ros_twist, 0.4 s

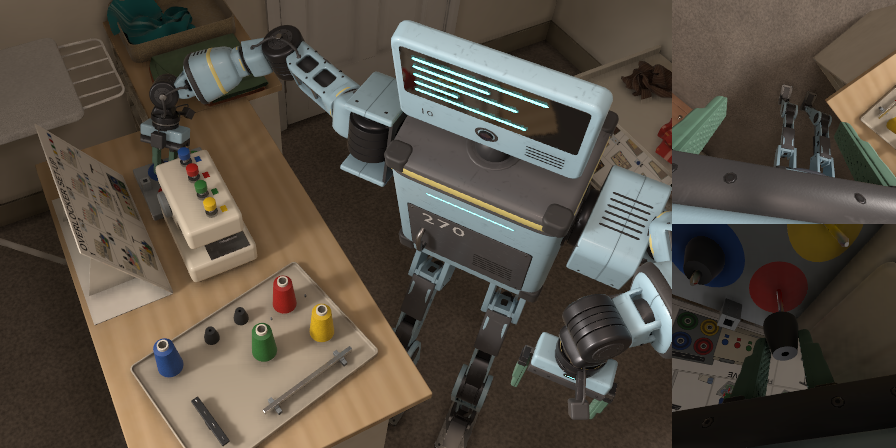R 140 -777 118, 40 8 -91, -20 98 0, 30. L 388 254 406, 1 -1 -100, 7 -100 1, 110. Base. Camera 961 176 1430, -54 -30 -79, -50 87 1

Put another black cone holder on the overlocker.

right_twist: {linear: {x: 0.000, y: 0.004, z: -0.013}, angular: {x: 0.00, y: 0.00, z: 0.00}}
right_gripper: {position: 0.024}
left_twist: {linear: {x: 0.000, y: 0.000, z: 0.000}, angular: {x: 0.00, y: 0.00, z: 0.00}}
left_gripper: {position: 0.110}
cmd_vel: {linear: {x: 0.000, y: 0.000}, angular: {z: 0.000}}
